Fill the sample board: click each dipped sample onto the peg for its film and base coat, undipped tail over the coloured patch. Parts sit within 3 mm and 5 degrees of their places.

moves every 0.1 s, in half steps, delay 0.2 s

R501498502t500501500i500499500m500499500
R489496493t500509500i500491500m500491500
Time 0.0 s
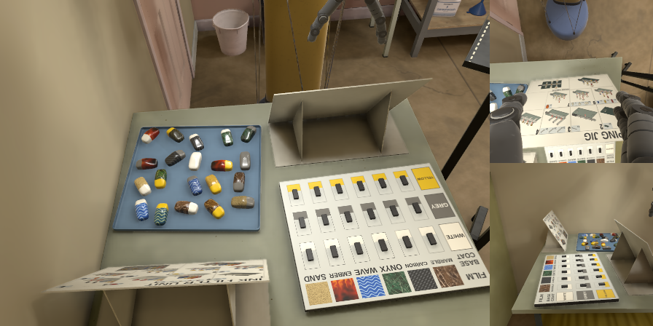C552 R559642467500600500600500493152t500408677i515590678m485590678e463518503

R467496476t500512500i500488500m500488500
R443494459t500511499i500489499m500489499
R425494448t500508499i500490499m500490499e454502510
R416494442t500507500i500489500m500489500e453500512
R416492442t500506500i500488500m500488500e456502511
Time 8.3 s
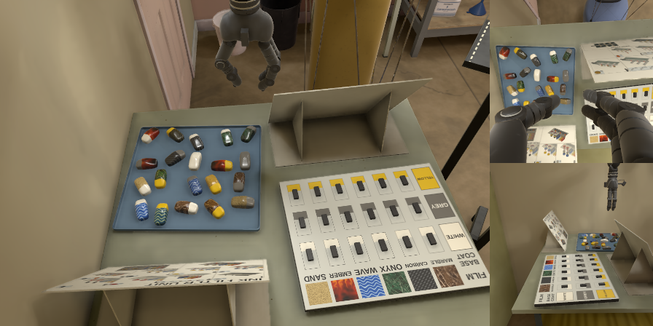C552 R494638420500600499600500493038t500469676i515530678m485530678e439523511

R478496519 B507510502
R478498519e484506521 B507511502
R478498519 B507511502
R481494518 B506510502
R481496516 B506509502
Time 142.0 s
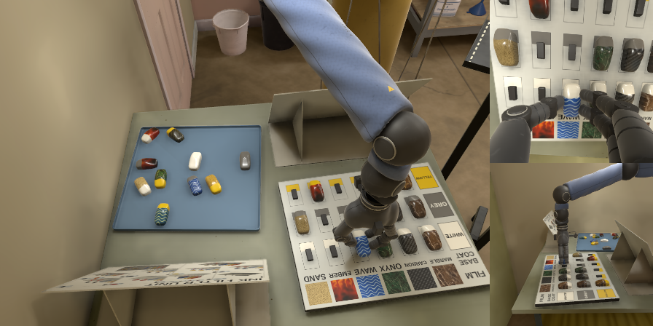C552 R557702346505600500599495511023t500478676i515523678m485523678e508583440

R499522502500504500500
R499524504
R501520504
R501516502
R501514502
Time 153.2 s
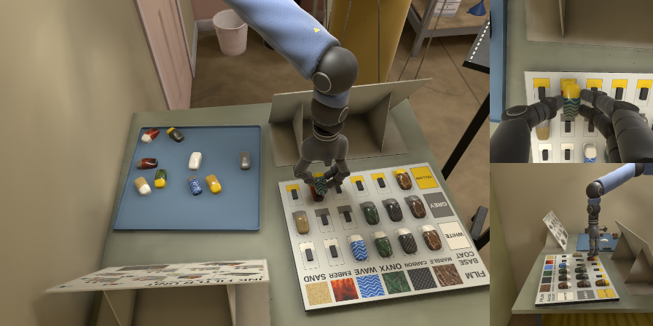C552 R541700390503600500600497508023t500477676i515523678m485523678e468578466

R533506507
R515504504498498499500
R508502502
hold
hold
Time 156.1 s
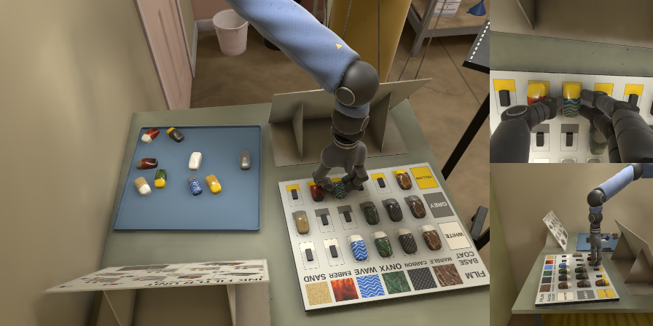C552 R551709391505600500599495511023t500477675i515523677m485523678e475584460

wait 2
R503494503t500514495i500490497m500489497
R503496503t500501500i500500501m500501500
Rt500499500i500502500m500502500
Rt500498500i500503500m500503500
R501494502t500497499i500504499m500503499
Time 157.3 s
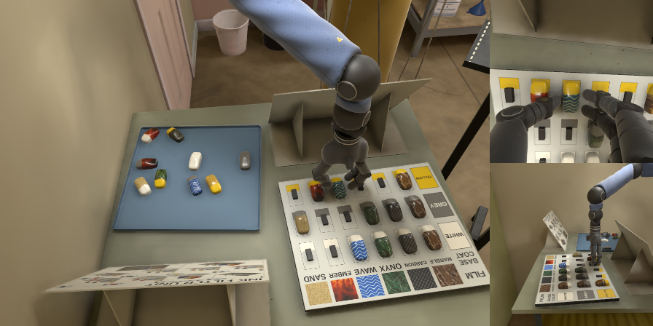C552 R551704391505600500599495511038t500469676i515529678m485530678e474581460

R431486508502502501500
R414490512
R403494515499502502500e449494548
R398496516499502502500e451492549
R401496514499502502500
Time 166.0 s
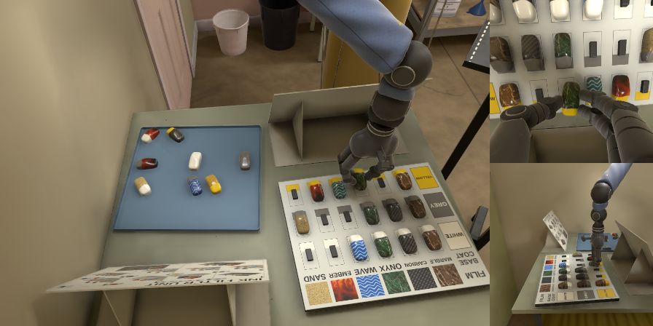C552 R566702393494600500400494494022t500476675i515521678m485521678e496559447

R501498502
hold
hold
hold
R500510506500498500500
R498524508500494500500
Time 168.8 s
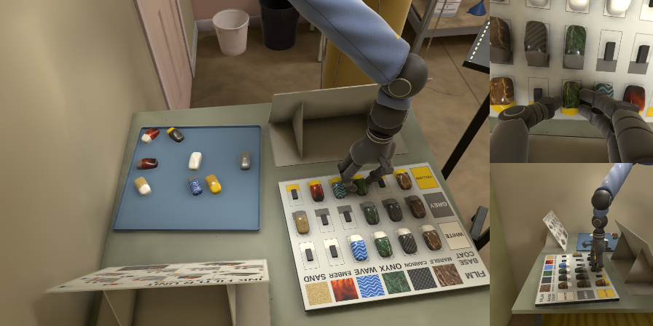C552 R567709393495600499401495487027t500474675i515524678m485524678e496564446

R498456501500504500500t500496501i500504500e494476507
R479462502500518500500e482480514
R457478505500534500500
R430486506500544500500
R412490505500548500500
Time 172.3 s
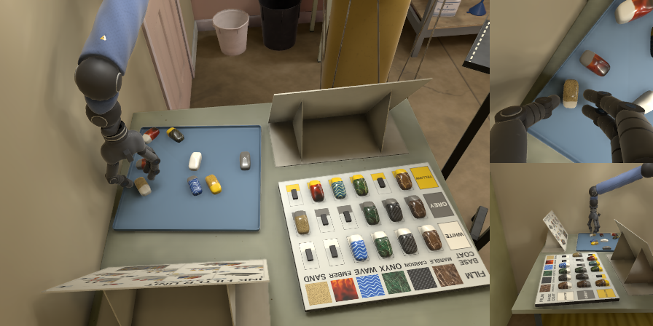C552 R410705400500600500583500556040t500468676i515530678m485531678e442579498

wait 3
R503496503
hold
R503496503
hold
hold
R503508503
R503518503
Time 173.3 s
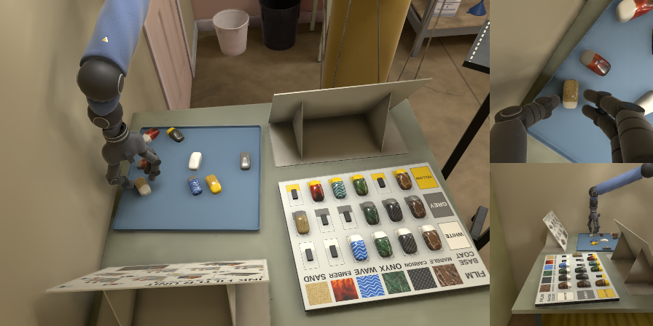C552 R410706400500600500583500556040t500468676i515530678m485531678e442579498

R502522501
R502520501
R503514503
R501506504
R501500502
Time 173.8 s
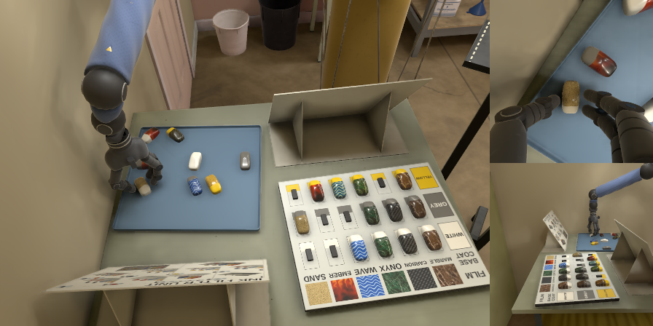C552 R410712400500600501583500556040t500468676i515530678m485531678e443581496

hold
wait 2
Rt500505500i500495500m500494500
hold
Ri500495500
Rt500505500i500495500m500494500
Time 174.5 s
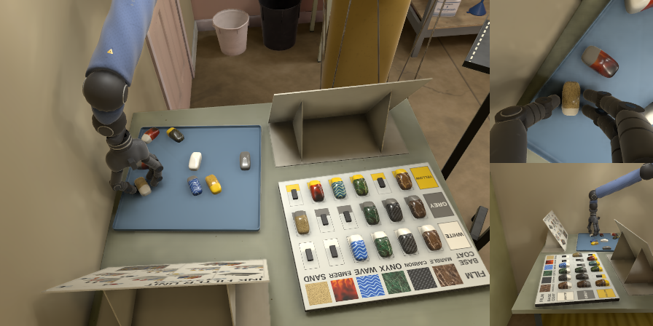C552 R410713400500600500583500556035t500470676i515528678m485528678e443582496

Ri500495500m500494500
Rt500505500i500495500m500494500
Rt500504499i500497499m500496499
Rt500515494i500490496m500489495
Rt500524489i500482493m500481492
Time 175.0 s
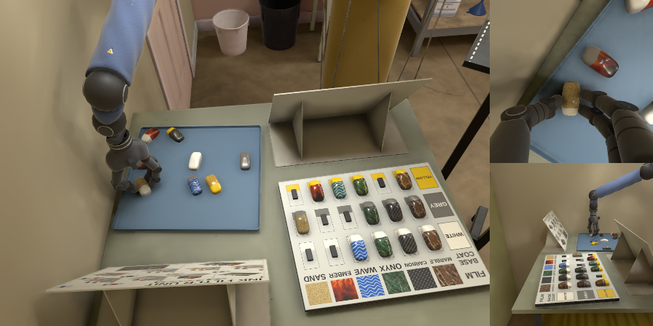C552 R410713400500600500583500556026t500475677i515523679m485523679e443582496

Rt500527488i500480492m500479491
R503492503m500479492
R503484503
R503472503
R503458503
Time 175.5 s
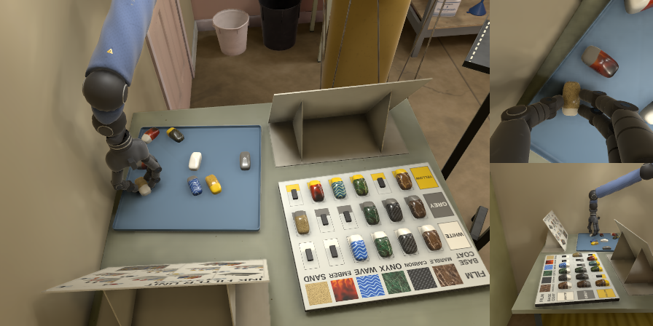C552 R410712400500600500583500556022t500477676i515522678m485522678e443582496

R513452499500490500500
R532454488500470500500
R556462476501454498500
R576470465502446499500e525480455
R588482460502444499500e533484447
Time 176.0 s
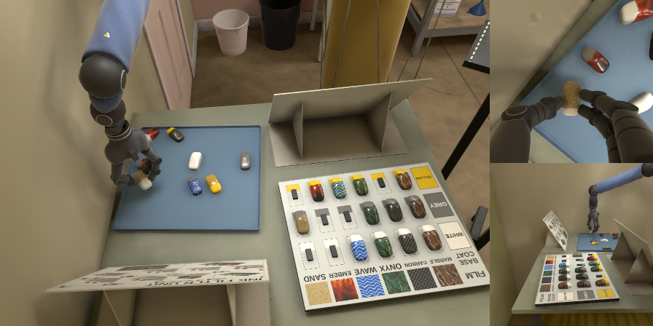C552 R415702398500600500573500568022t500477676i515522678m485522678e442577498

R595490456502444499500e534490445
R597496458502444501500e538496444
R598494454500444500500e543492441
R597496456501444498500e546492440
R597496456501444498500e547508440
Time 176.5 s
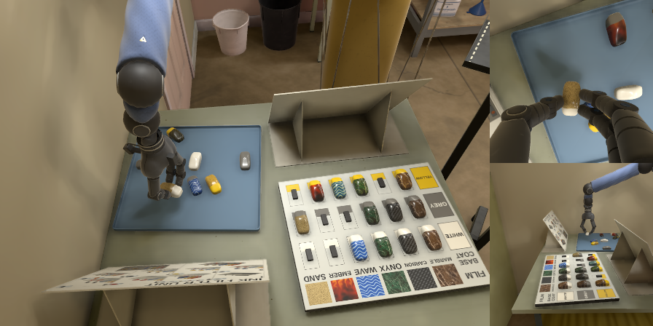C552 R439700386500600501529499596022t500477676i515522678m485522678e449572488

R599498457501442498500e549516441
R599498457500444500500e551510441
R597494456500446500500
R597496456500444500500
R597496456500444500500
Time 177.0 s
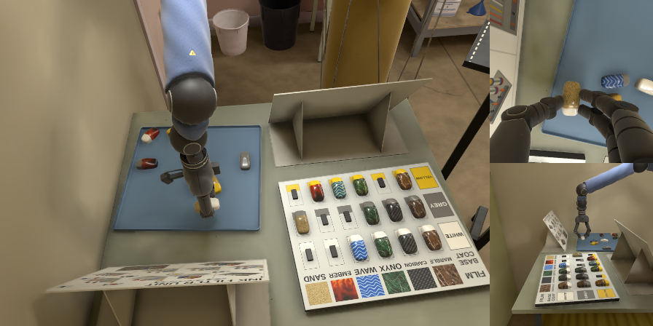C552 R468700372499600502471498596022t500477676i515522678m485522678e463570471

R597496456500444500500
R597496456500444500500e567514444
R598496454500444500500e569520444
R595496456500446500500
R598492454500444500500
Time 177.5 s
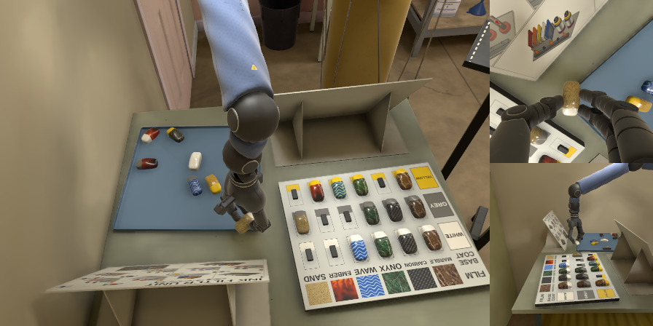C552 R491700360498600502429497571022t500477676i515522678m485522678e476569460

R598502460499444502500
R597498456499444502500e582520450
R590500460500444500500e579524455
R573504468500444500500e570518463
R551504479498450499500
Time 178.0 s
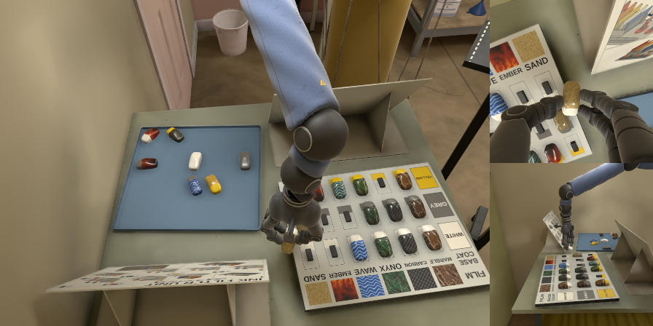C552 R517700347496600501403495525022t500477676i515522678m485522678e495570446

R530504490498462499500
R513500497498476501500
R506500502
R503500503500498500500
hold
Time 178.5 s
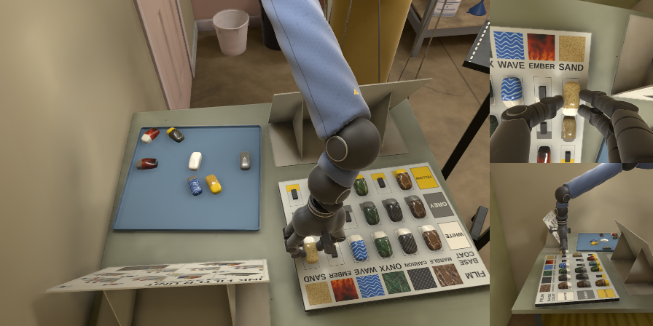C552 R527702343495600499401495489022t500477676i515522678m485522678e505570441

hold
hold
R501508504
R499520504500498500500
R499524504
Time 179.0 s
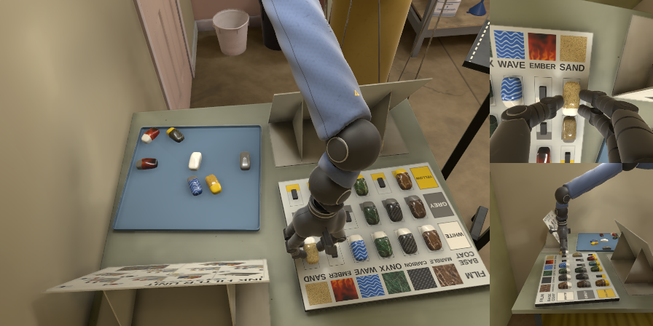C552 R527703343495600499401495489022t500477676i515522678m485522678e506571441

R501520502
R501516502
R501514502
R501516504
R501524504
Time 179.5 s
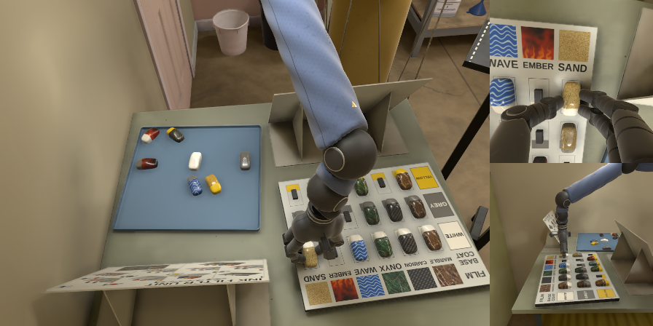C552 R526708343495600500401495488022t500477676i515522678m485522678e507574440

R499528504
R499530504
R499518504
R499506504
R499498504
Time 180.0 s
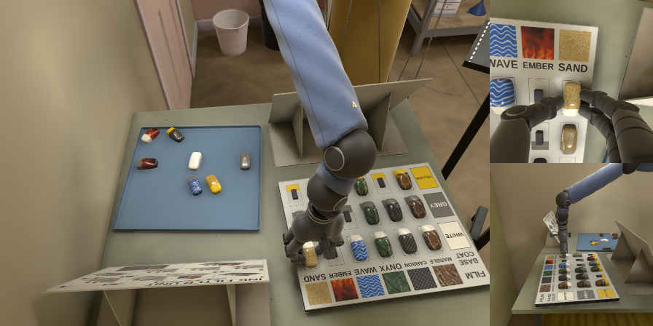C552 R527709343495600499401495488022t500478675i515523677m485523678e508576440

R499492504
hold
R501492504
hold
hold
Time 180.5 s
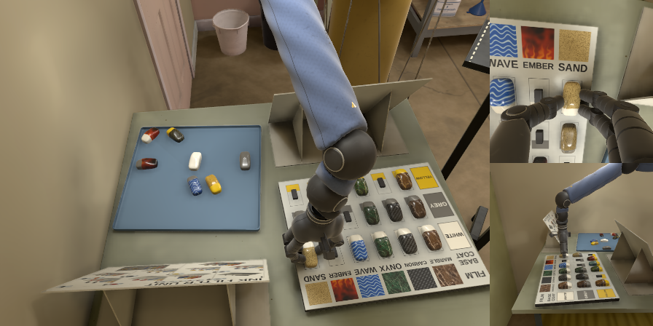C552 R527708343496600500401496488022t500478675i515522677m485522678e507574440

R499494502t500513496i500490497m500489497
R499496502t500501500i500499500m500499500
Rt500499500i500502500m500502500
Rt500498500i500503500m500503500
R501492502t500497499i500504499m500504499
R501484502t500495500i500505500m500507500
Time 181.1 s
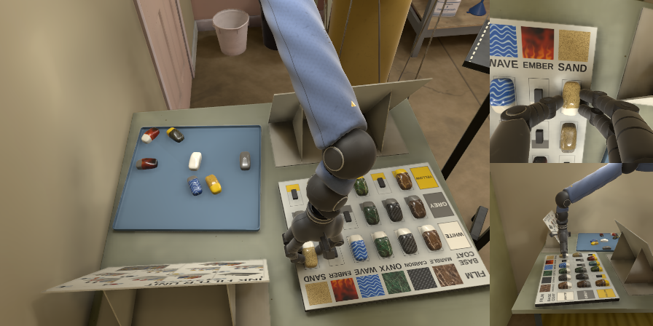C552 R526708343496600500401496488026t500475676i515524678m485524679e507574440

R501468502t500494500i500505500
R500456506500502500500t500496501
R492462514500522500500
R479478525500544500500
R463488536500558500500
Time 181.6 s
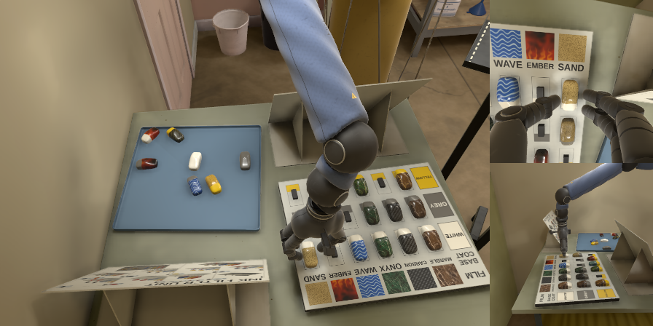C552 R526703343495600499401495489038t500469676i515529678m485530678e505570441

R454492546501564498500
R449494550501566498500
R448496554500566500500
R447496556500564500500
R448496554500564500500
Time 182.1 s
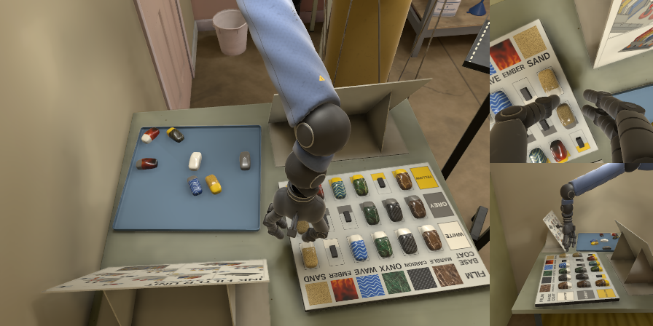C552 R516700352497600501408496540039t500468677i515530678m485531678e490572449

R446496554500566500500
R446496554501566498500e445512543
R446496554501564498500
R446496554500564500500
R446496554500564500500
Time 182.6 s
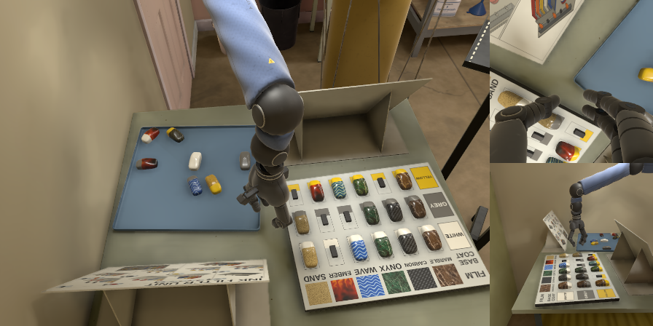C552 R501700367498600502449497586040t500468677i515530678m485531678e472574463

R446496554500566500500
R447498556500566500500
R445498556499564502500
R446496554499564502500
R448496554498566499500
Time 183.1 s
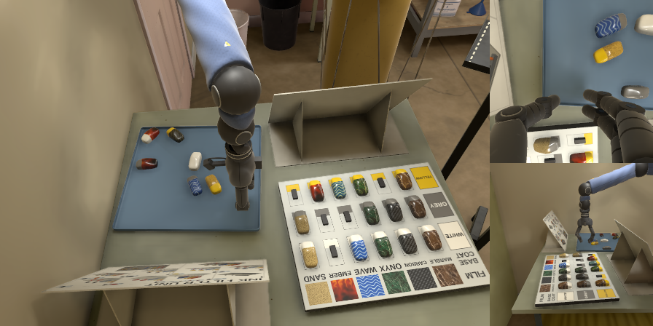C552 R485700381500600502508498600040t500468677i515530678m485531678e456578478

R448500554498566499500e460508553
R448504552500564500500
R457508544499564502500
R465516536499562502500
R479518523500550500500
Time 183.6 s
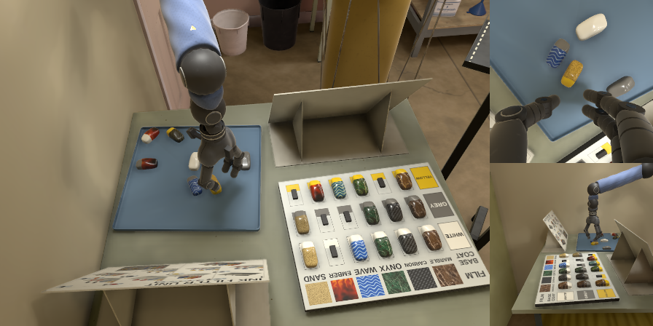C552 R470700395501600500564499577040t500468677i515530678m485531678e444580495

R491518512500536500500
R498512506499520502500
R501506504
R501500502500500500500
hold
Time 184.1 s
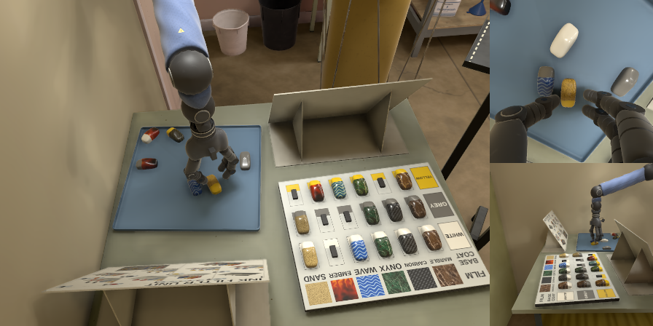C552 R464706400500600500590500544040t500468677i515530678m485531678e441584500

hold
R501508502
R499520504500498500500
R499524504
R501522502e507504489
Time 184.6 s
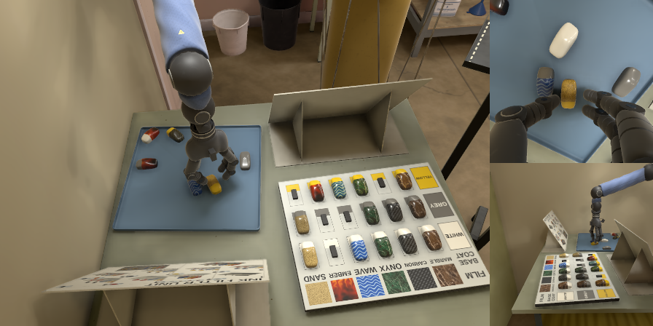C552 R464707400500600500590500544040t500468677i515530678m485531678e441584500

R504514501e508502488
R504506501e505510489
Re504508495
hold
hold
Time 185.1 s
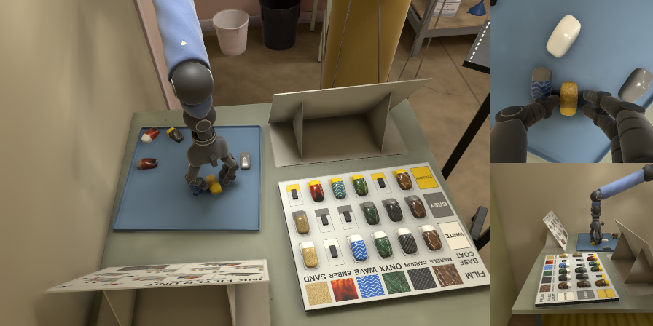C552 R464713401500600500589500545040t500468677i515530678m485531678e442586499

hold
Rt500504500i500497501m500495500
Rt500505500i500496501m500494500
Rt500505500i500496500
R501496502t500505500i500494500m500494500
